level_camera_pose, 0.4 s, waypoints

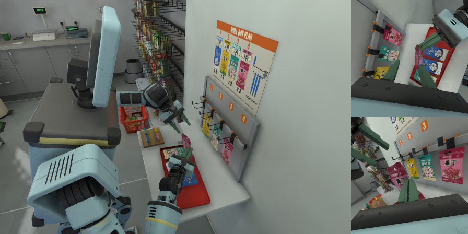R 66 662 627, 42 -1 91, 90 11 -42, 1. L 35 569 691, 57 81 -13, -80 51 -32, 50. Base. Camera 1674, 0 59 80, 100 0 0
R517666407542499591590511458001 L509642423557581487420551468050 B500500500

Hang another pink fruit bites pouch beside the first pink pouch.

R517665407542497591590510459001 L508642422557581487420551468050
